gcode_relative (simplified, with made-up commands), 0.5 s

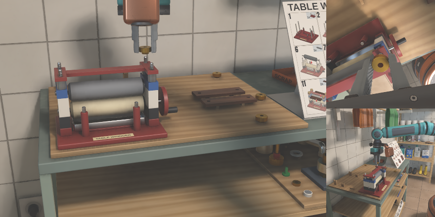R 781 306 948, 0 0 -100, -35 -94 0, 27. Camera -106 592 1149, 88 -32 -35, -35 -94 -1

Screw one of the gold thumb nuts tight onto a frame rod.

G91 G1 X0.5 Y-0.5 Z-7.5 A0.0 B0.0 C0.0 S21.1
